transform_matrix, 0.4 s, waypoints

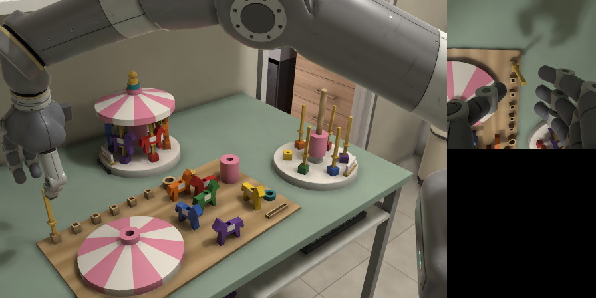R 828 47 176, 20 -10 -97, 87 -45 22, 42, tips 0 -34 176, 30 32 178, 0 31 178, -30 32 178. Base. Camera 273 569 635, 29 -82 -50, -94 -34 1
matrix: 0.456 0.867 0.201 0.828 0.890 -0.445 -0.098 0.047 0.005 0.224 -0.975 0.176; gripper: 0.042; thumb: 0.000 -0.034 0.176; index: 0.030 0.032 0.178; middle: 0.000 0.031 0.178; ring: -0.030 0.032 0.178
base: 0.000 0.000 0.000

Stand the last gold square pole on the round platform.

matrix: 0.456 0.867 0.201 0.828 0.890 -0.445 -0.099 0.047 0.004 0.224 -0.975 0.119
